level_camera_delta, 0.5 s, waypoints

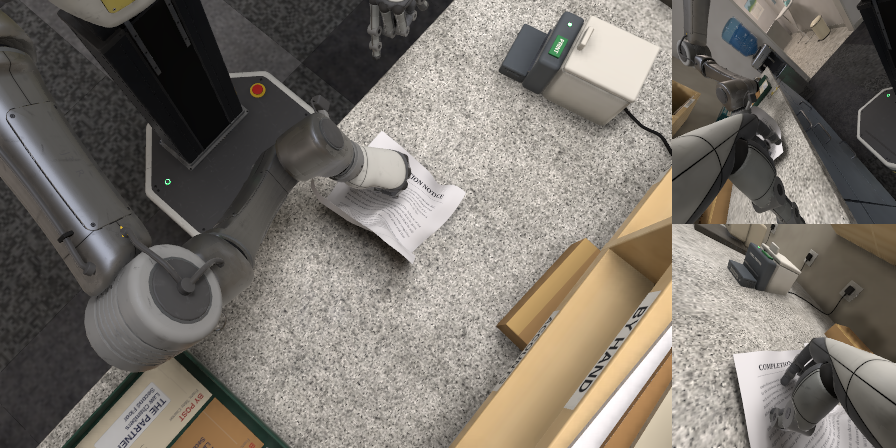R 74 937 297, 1 100 0, 100 -1 -3, 22, tips 14 23 134, 17 75 135, 7 47 73, -10 44 65. L 99 826 532, 19 96 -18, 61 2 79, 73, tips 9 10 133, 17 -112 134, 6 -47 80, -11 -43 72. Camera 953, -1 97 23, 100 1 0

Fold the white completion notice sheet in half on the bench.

R499498499500501487502t500498500i500503501m500500505r500499505 L499499500501500501499t500501500i500500500m500500500r500500500
